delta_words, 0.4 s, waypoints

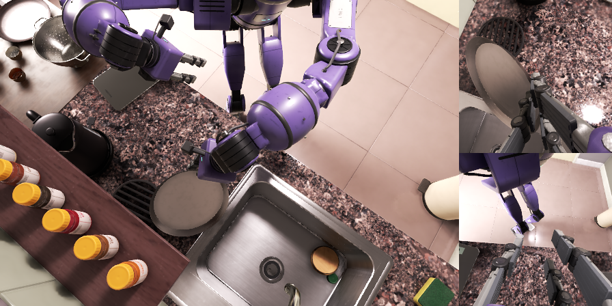R -116 702 471, 41 83 38, 72 -3 -69, 45. L -78 786 190, -38 92 6, 10 -2 99, 2. Camera 1888, 0 96 29, 100 0 0

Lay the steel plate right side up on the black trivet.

R right 0 L left 72 down 47 away 26 tipnear 19 cw 17 tipright 6 close 2
